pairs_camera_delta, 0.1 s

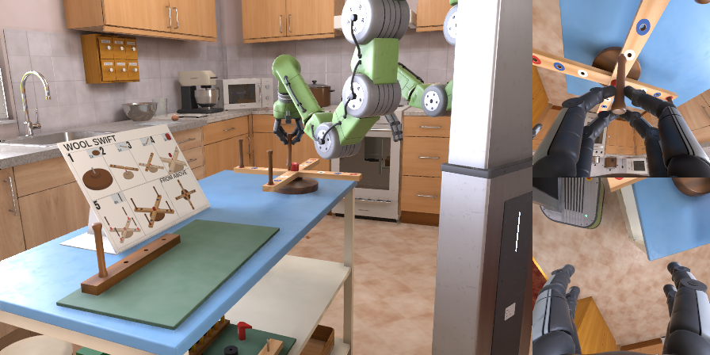R 411 -152 1627, 0 98 22, -76 -14 64, 126, tips 18 -74 147, 18 74 147, -18 74 147, -18 -74 147. L 76 -133 1497, 6 77 64, -100 2 7, 8, tips 18 10 147, 18 -14 146, -18 -7 146, -18 3 146. Base. Camera 1209, -3 -97 -22

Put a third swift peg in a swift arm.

R: position x=+0 y=+0 z=+0 | L: position x=+53 y=-8 z=+12 rotation rx=+0.7 ry=+8.3 rz=+1.8 grip=-8 thumb thumb_x=+0 thumb_y=-14 thumb_z=-7 index index_x=+0 index_y=+21 index_z=-10 middle middle_x=+0 middle_y=+19 middle_z=-10 ring ring_x=+0 ring_y=-19 ring_z=-11 | base forward=+0 left=+0 turn_left=+0.0
